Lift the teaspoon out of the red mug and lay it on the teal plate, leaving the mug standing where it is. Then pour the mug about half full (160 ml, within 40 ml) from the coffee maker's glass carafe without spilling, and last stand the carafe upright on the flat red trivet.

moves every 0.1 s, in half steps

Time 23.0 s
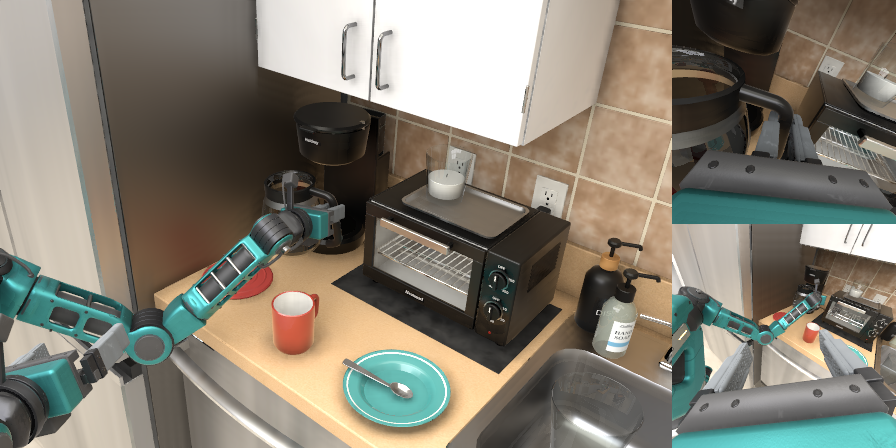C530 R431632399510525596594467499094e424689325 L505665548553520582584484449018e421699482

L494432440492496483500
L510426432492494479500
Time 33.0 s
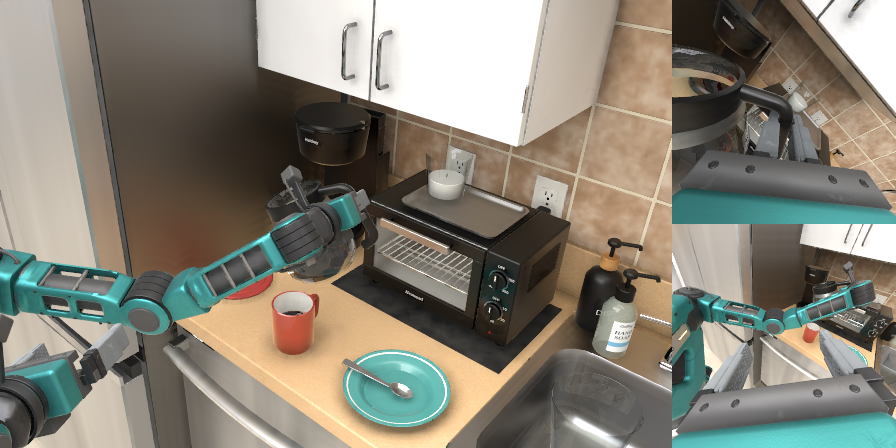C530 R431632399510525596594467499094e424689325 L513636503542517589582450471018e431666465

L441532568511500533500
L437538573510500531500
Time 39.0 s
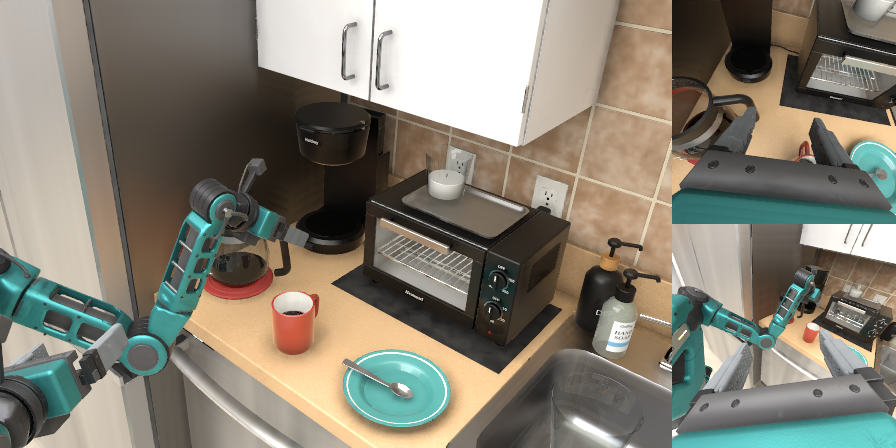C530 R430632399510525596594467499094e424689325 L483663520551561560576500435075e424694471

hold
hold
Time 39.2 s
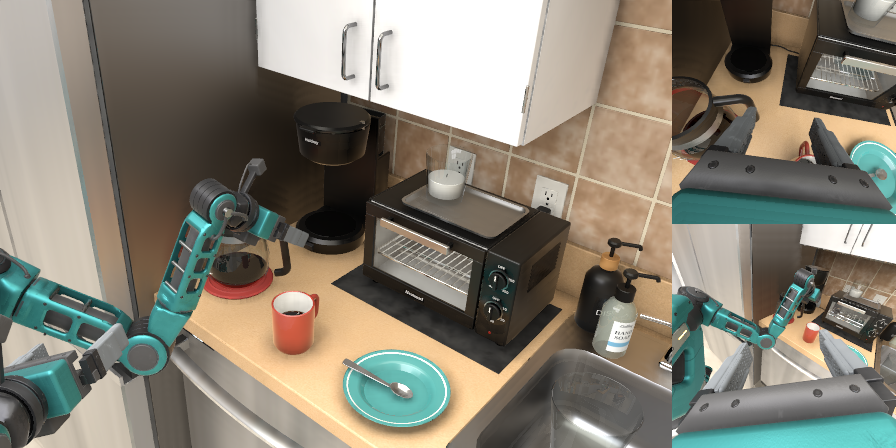C530 R430632399510525596594467499094e424689325 L483663520551561560576500435075e424694471

done
